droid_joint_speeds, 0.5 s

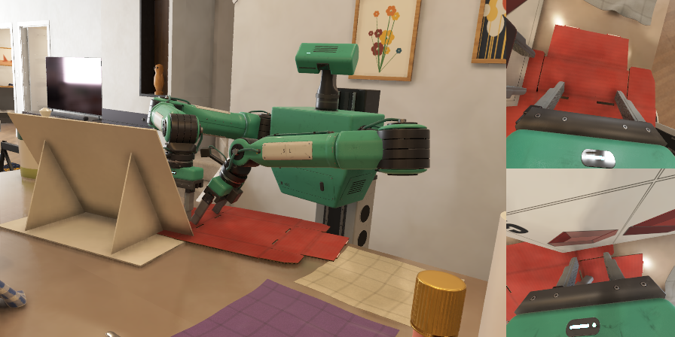R joints 99 14 -95 80 -83 86 -135, 646 7 962, 6 3 -100, 34 -94 0, 50. L joints 101 32 -102 114 88 -50 14, 534 -14 938, 18 -49 -85, -94 -34 -1, 100. Torso joints 551. Base. Camera 1220 814 1286, -70 -68 -20, -70 71 6

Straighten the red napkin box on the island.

[-0.01, -0.06, -0.01, -0.05, -0.02, 0.00, 0.01, 0.55, 0.00, 0.00, 0.00, 0.00, 0.00, 0.00, 0.00, 0.09, 0.000, 0.000, 0.000, 0.000]
